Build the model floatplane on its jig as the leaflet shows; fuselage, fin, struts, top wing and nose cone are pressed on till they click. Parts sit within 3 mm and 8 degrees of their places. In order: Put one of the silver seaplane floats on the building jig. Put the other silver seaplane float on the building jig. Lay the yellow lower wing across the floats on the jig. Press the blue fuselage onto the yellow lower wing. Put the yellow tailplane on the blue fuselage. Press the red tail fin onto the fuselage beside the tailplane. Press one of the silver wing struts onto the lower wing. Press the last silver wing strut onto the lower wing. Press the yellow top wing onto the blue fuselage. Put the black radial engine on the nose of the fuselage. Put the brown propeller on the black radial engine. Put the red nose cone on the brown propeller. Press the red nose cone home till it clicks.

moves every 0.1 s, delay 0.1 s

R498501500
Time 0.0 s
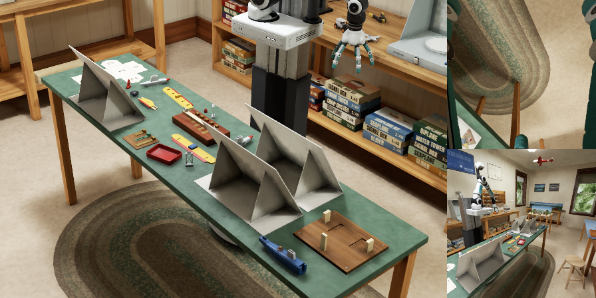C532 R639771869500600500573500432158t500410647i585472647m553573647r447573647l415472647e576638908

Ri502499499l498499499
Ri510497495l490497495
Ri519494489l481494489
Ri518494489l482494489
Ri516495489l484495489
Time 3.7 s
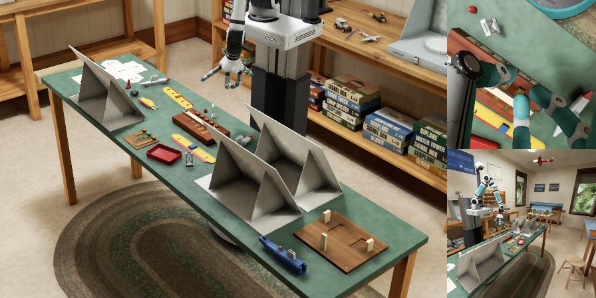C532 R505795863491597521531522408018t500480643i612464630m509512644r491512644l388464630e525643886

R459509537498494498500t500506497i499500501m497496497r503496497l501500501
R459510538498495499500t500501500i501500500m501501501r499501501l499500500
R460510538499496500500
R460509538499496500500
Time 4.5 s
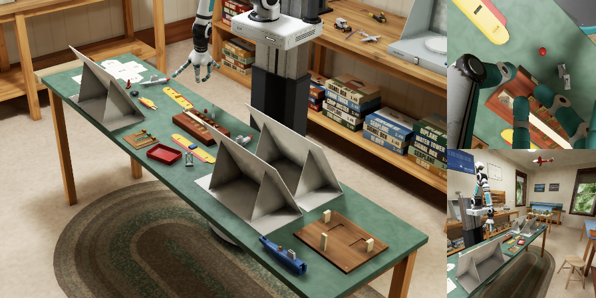C532 R471803896494599514544516411027t500478647i612464630m513517647r487517647l388464630e500646902

R461509538500499500500
R460509539
R460508539
R460509538501500501500
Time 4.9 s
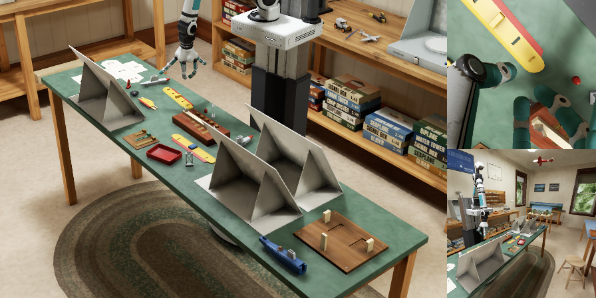C532 R454807913494599514544515412027t500478647i612464630m513517647r487517647l388464630e489650913

R461509538
R461509539501500501500
R460509539
R461510539501501501500
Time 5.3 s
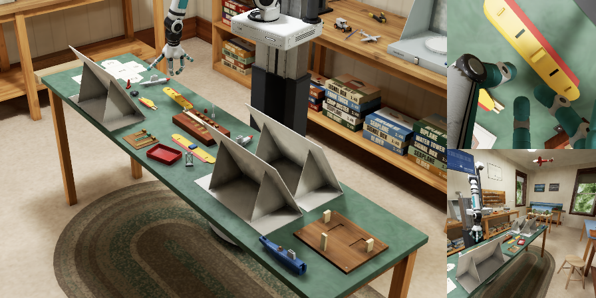C532 R438810931494599514544515412027t500478647i612464630m513517647r487518647l388464630e480656924

R461510538
R463510538
R466509535501500501500
R471508530
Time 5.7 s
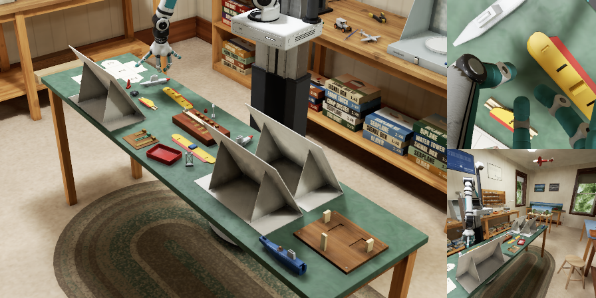C532 R421814948494599514543516411027t500478647i612464630m513517647r487518647l388464630e473665934

R476507523
R482508518
R490511511501501501500
R497513505
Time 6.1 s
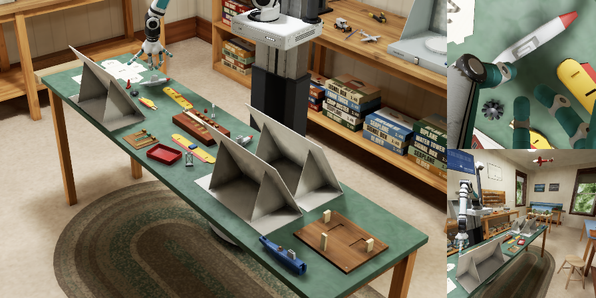C532 R411817959493599515543516411027t500478647i612464630m513517647r487518647l388464631e469672940

R500510501
hold
hold
hold
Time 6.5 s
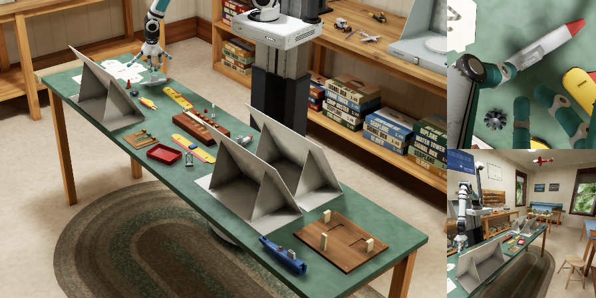C532 R410821961493599516542517411027t500478647i612464631m513517647r487518647l388464631e467675941

hold
hold
R499502498
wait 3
R502509501500501500500
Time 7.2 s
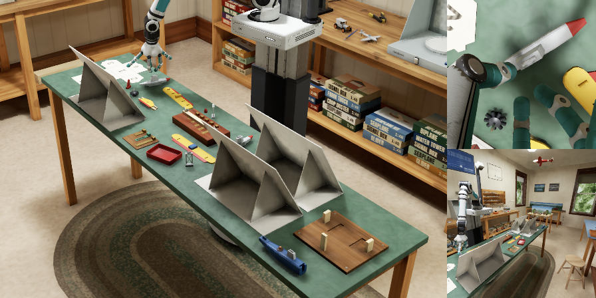C532 R410821961493598516542517411027t500478647i612464630m513517647r487518647l388464631e467675941

R505517503500502500500
R505521503
R503520502
R502520502
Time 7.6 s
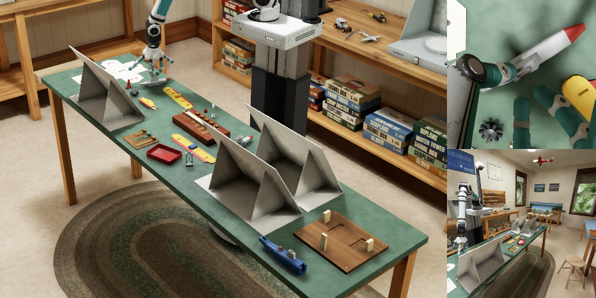C532 R412827962493599516541517410027t500478647i612464631m513517647r487518647l388464631e466678942

R501518502
R499514501
R499510500
hold
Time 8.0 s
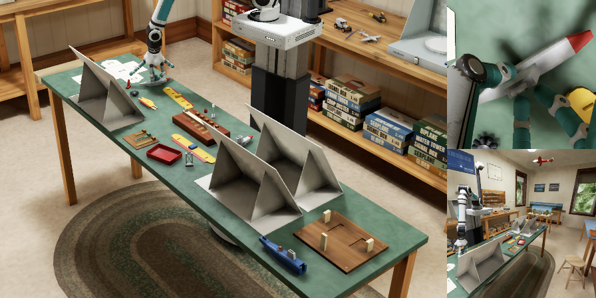C532 R412834963493599516541517410027t500478647i612464631m513517647r487518647l388464631e463684943

hold
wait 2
Rt500503500m497497500r502497500
Rt500505500m496496500r503496500
Rt500505500m496495500r503496500
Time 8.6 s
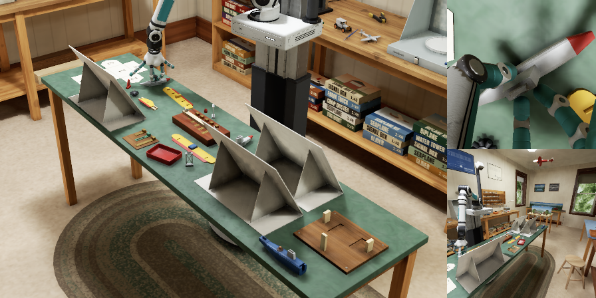C532 R412834963493599516541517410024t500480647i612464630m512516647r488516647l388464631e463684943

Rt500505500m496495500r503495500
Rt500505500m497495500r503495500
Rt500505500m496495500r503495500
Rt500500499m499498499r504495500
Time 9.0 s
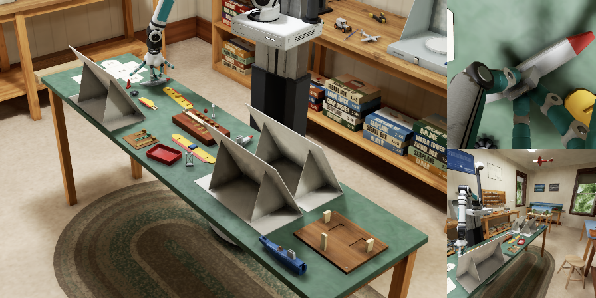C532 R412834963493599516541517410013t500485647i612464631m508511648r492511647l388464631e463684943

Rt500506497i501499499m496494496r503496497l499499499
Rt500516490i499500501m491487490r508489491l501500501
Rt500525483i496501504m487482485r512483485l504501504
Rt500526481i493502506m486480484r513481484l507502506
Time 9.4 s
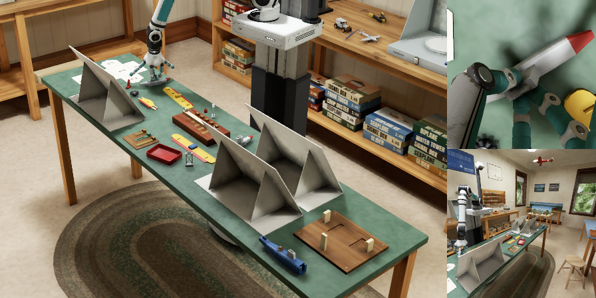C532 R412834963493599516541517410009t500487646i611464631m506510647r493510647l389464631e463684943

Rt500525482i493502506m487480484l507502506
Rt500524483i494502505l506502505
Ri495502504m488480484l505502504
Ri496502503l504502503
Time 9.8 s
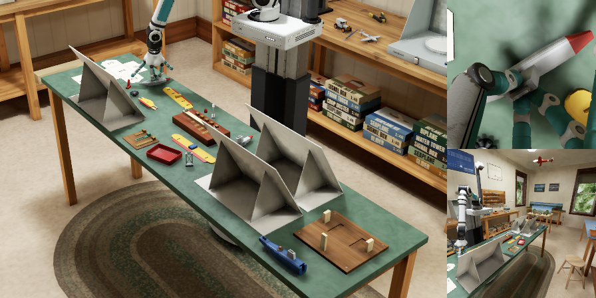C532 R412834963493599516541517410007t500488646i604466637m506510646r493509646l396466637e463684943

R499497499
R500489497
R501484495i498500501l502500501
R502484492
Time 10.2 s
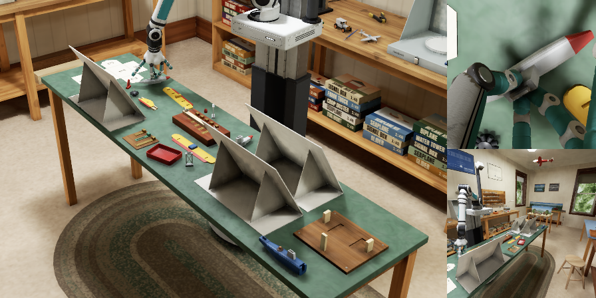C532 R413831963493598516541517410007t500488646i600468640m506510646r493509646l400468640e464683943

R504484485i497501502m489480484l503501502
R507482477
R510477469i497501502l503501502
R513474463500499499500
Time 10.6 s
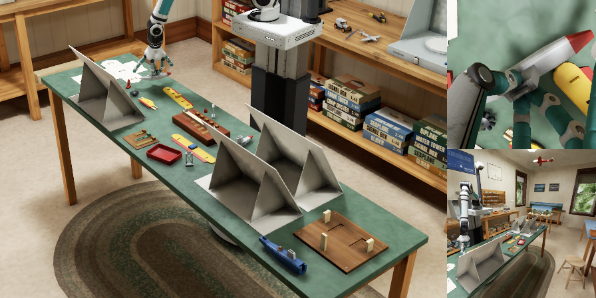C532 R415823955493598516541517410007t500488646i597469642m506509646r494509646l403469642e467675939

R514472459
R515472457499499499500
R515472457
R515472457500499499500
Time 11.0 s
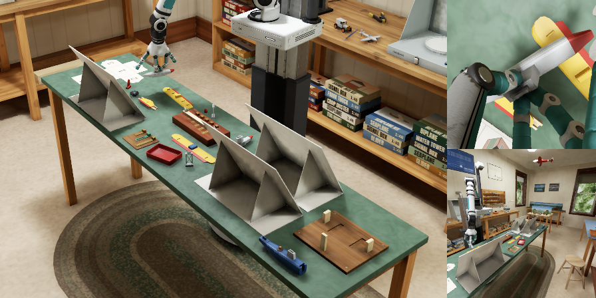C532 R422810938493599515542517411007t500488646i596469643m506509646r494509646l404469643e474663929

R515472456500499499500
R516473456499499499500m489479485r512480484
R516474457499498499500
R516474457499498499500
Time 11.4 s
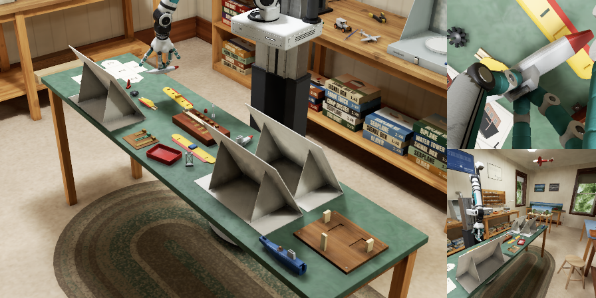C532 R429798919493599515544517412007t500488646i596469643m506509646r494509646l404469643e484653920

R516474456499498499500
R516474455
R516474456499498498500
R516475456499498498500
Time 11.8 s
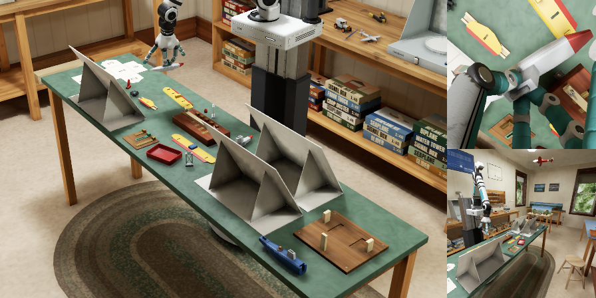C532 R437785901493599514546516413007t500487646i596469643m506509647r494509646l404469643e496645913

R515475456499498499500
R515475456499498499500
R516475456499498499500
R516475456499498499500
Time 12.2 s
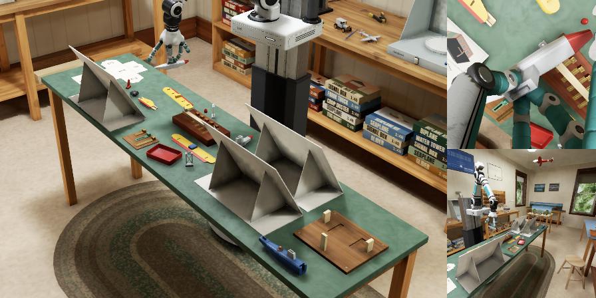C532 R444774882494599513549514414007t500488646i596469643m506509647r494509646l404469643e506641908

R514477459499498499500m490479484r511480484
R512480464
R511483469499499499500
R509486474499498498500
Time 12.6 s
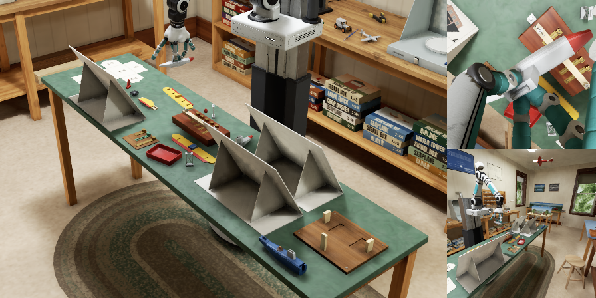C532 R451764865494599512551514415007t500487646i596469643m506509646r493509646l404469643e513638905

R505491483
R501497492
R499501498500500500500
hold
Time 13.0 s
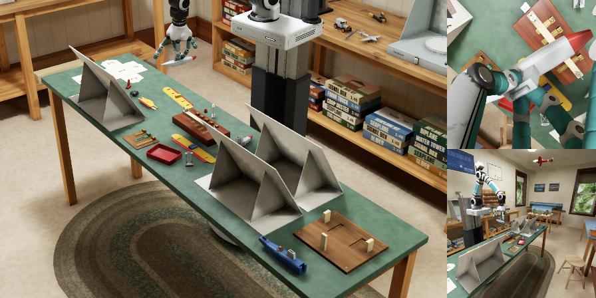C532 R453760860495599512553513416007t500487646i596469643m506509646r493509646l404469643e515638904

hold
hold
R498501499t500524484m491478485
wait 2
R498502500
hold
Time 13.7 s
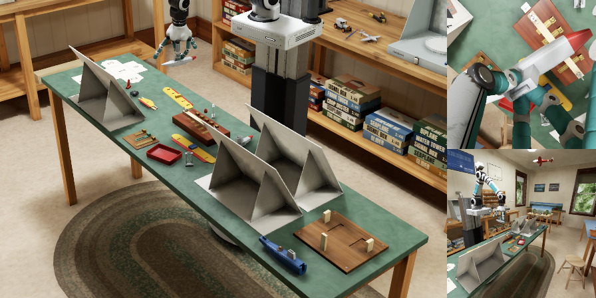C532 R453760860495599512553513416007t500487646i596469643m506509646r494509646l404469643e515638904

hold
hold
B500503500
B500507500
B500512500
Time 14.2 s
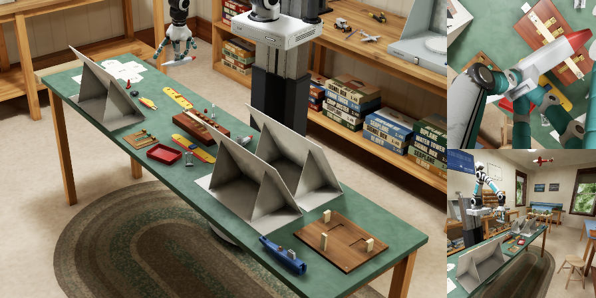C532 R453760860495599511553512416007t500487646i596469643m506509646r494509646l404469643e515638904

R499501498t500524483r510479484 B499517500
B499522500
B499527500
B499532500
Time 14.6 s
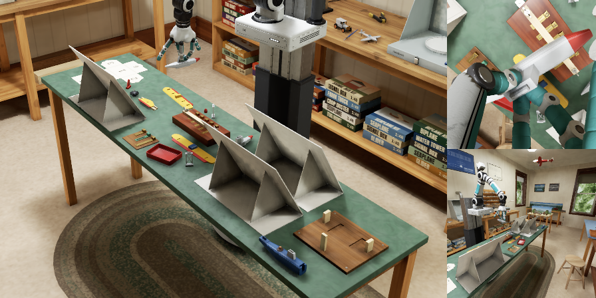C532 R458760855495599511553512416007t500487646i596469643m506509646r493509646l404469643e520638899

B499536500
B498540500
B498544500
B498548501
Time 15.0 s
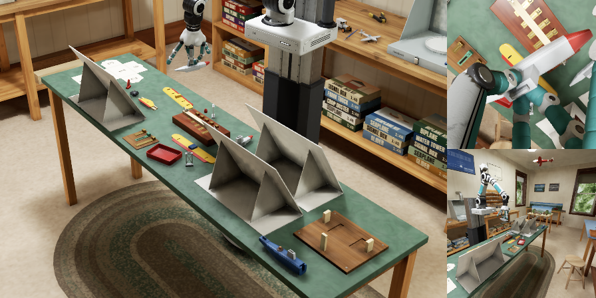C532 R470760845495599511553512416007t500487646i596469643m506509646r493509646l404469643e532638889

B499552501
B498555500
B498557500
B498559500
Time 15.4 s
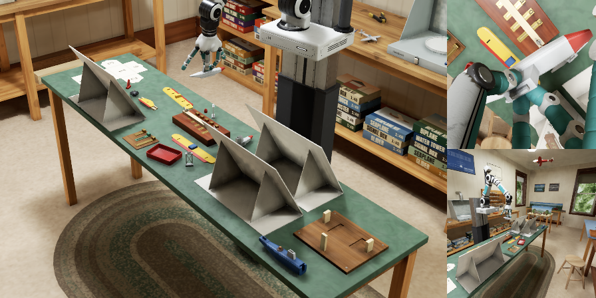C532 R487760830495599511553513416007t500487646i596469643m506509646r493509646l404469643e549638874

B498562500
B498564500
Rm492478485 B498565500
B498566500
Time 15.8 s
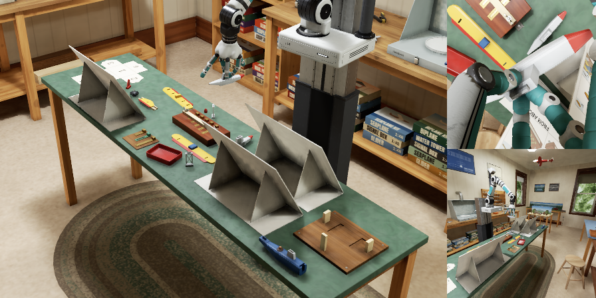C532 R507760813495599511553513416007t500487646i596469643m506509646r493509646l404469643e569638857

B497567501
B497567501
B498567500
B498566500
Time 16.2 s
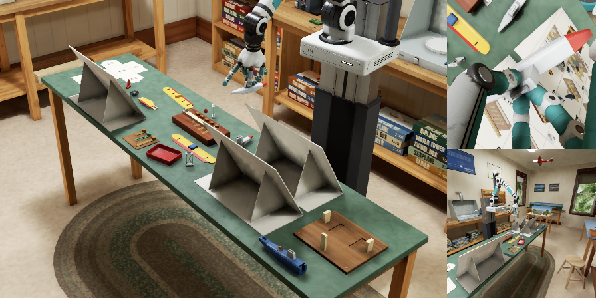C532 R530760794495599512553513416007t500487646i596469643m506509646r493509646l404469643e591638838

B498565500
B497564500
B498562500
B498560501
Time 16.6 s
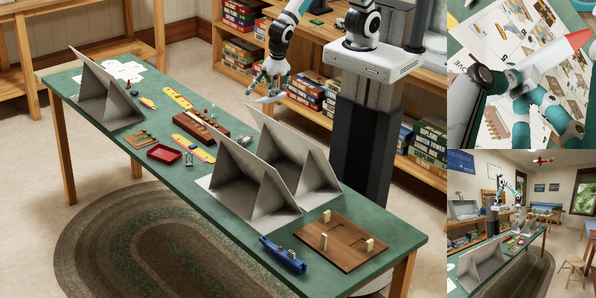C532 R551760775495599512553513416007t500487646i596469643m506509646r493509646l404469643e613638819

Rr509479485 B498558501
B498555500
B498552500
B498549500
